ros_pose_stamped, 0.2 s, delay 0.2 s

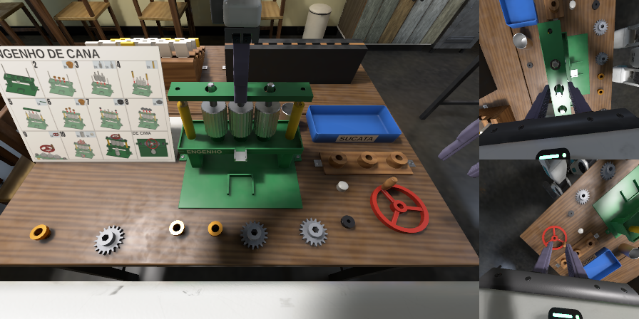R 334 -365 232, 0 0 -100, 76 65 0, 33. L 502 -2 248, 0 1 -100, -100 0 0, 46. Base. Head 0 55. Camera 143 0 508, 57 0 -82, 0 -100 0
right_pose: {position: {x: 0.3343, y: -0.3647, z: 0.2325}, orientation: {x: -0.421, y: -0.907, z: 0.000, w: 0.002}}
right_gripper: {position: 0.0330}
left_pose: {position: {x: 0.5021, y: -0.0017, z: 0.2476}, orientation: {x: -0.707, y: 0.707, z: 0.004, w: 0.003}}
left_gripper: {position: 0.0457}
base: {forward: 0.0000, left: 0.0000, turn_left: 0.000}
head: {pan: 0.000, tilt: 0.961}

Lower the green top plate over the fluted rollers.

right_pose: {position: {x: 0.3338, y: -0.3647, z: 0.2328}, orientation: {x: -0.421, y: -0.907, z: -0.001, w: 0.001}}
left_pose: {position: {x: 0.5020, y: -0.0017, z: 0.2416}, orientation: {x: -0.708, y: 0.707, z: 0.004, w: 0.003}}
left_gripper: {position: 0.0356}
